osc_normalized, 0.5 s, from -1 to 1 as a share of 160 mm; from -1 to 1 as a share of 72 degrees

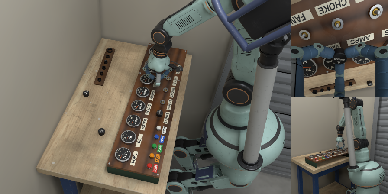R 287 -50 100, 2 1 -100, 73 68 2, 20, tips 0 -18 131, 16 9 132, -14 9 132. Camera 172 896 1084, 11 -65 -75, -97 -22 5

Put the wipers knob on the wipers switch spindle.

[-0.257, 0.455, -0.024, 0.002, -0.012, 0.342, 0.93, 0.000, 0.000, 0.000, 0.000, 0.000, 0.000, 0.000, 0.000, 0.000]
